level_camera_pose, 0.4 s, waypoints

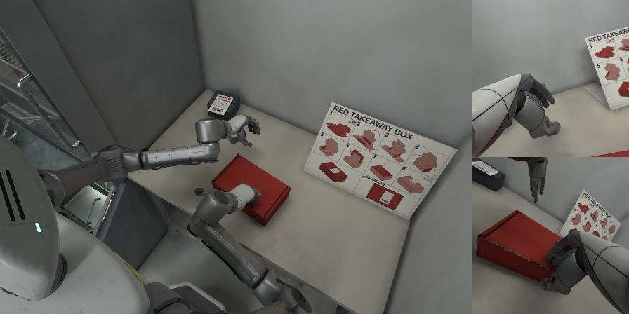R 7 938 460, 7 99 8, 72 -11 68, 38, tips 14 24 134, 25 79 136, 6 77 135, -11 79 131. L 50 881 710, 46 89 1, -45 25 -86, 40, tips 14 -22 134, 25 -79 135, 6 -79 135, -12 -80 131. Base. Camera 1827, -2 82 58, 100 2 0
R502735365507599508572489568038t500500500i500500500m500500500r500500500 L512720427546589501455525414040t500500500i500500500m500500500r500500500 B500500500

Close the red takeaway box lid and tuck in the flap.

R502736365506600507572491568039m500501500r500501500 L498721441545584530465548420041
